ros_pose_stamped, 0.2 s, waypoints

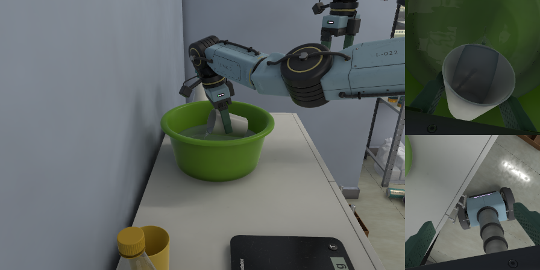R 420 41 1140, 0 0 -100, 0 -100 0, 110. L 587 302 980, -13 -21 -97, 86 -50 0, 68. Camera -11 919 1345, 68 -60 -42, -67 -74 -2
right_pose: {position: {x: 0.4199, y: 0.0407, z: 1.1403}, orientation: {x: -1.000, y: 0.000, z: 0.000, w: 0.000}}
right_gripper: {position: 0.1100}
left_pose: {position: {x: 0.5872, y: 0.3022, z: 0.9803}, orientation: {x: 0.860, y: 0.494, z: -0.107, w: 0.060}}
left_gripper: {position: 0.0681}

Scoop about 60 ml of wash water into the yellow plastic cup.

right_pose: {position: {x: 0.4198, y: 0.0407, z: 1.1404}, orientation: {x: -1.000, y: 0.000, z: 0.000, w: 0.000}}
left_pose: {position: {x: 0.5871, y: 0.3022, z: 0.9807}, orientation: {x: 0.860, y: 0.494, z: -0.108, w: 0.060}}
left_gripper: {position: 0.0579}
